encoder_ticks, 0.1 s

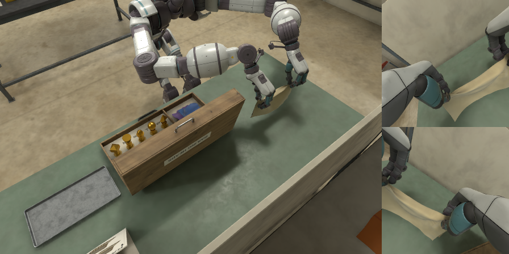R joints 131 28 -83 84 62 -78 56, 926 -43 159, 2 0 -100, 100 1 2, 0, tips 22 50 151, 30 68 154, 6 66 153. L joints 129 38 -78 85 63 -78 47, 931 161 171, 1 0 -100, -100 0 -1, 0, tips 23 -50 152, 30 -68 154, 6 -64 152. Torso joints 276. Base. Camera 1421 -769 1056, -51 33 -79, 58 81 -4
3537,2369,1106,3004,2749,1159,2687,0,22,50,151,30,68,154,6,66,153,3512,2476,1162,3016,2770,1163,2586,0,23,-50,152,30,-68,154,6,-64,152,276,0,0,2048

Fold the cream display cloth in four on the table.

3543,2389,1108,3058,2754,1136,2715,0,24,69,143,29,54,148,6,62,150,3522,2503,1155,3072,2780,1147,2614,0,24,-71,143,29,-53,147,7,-60,150,277,0,0,2048
